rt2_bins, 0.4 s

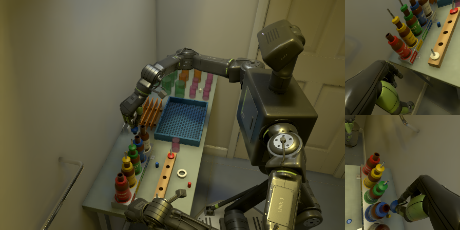R 531 -77 237, 0 -1 -100, 81 58 -1, 0, tips 15 35 124, 17 52 125, 6 45 63, -11 43 56, -22 42 51. L 475 280 122, -1 0 -100, -65 76 1, 41, tips 15 -8 124, 15 -85 125, 6 -44 75, -10 -40 66, -21 -39 59. Base. Camera 410 800 1021, -3 -77 -64, -100 2 2

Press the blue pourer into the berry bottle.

0 121 132 120 132 124 128 255 128 126 129 128 130 129 128 127 130 128 127 130 128 127 129 128 128 128 128 128 128 147 128 128 128 128 128 128 128 128 128 128 128 128 128 128 128 128 128 128
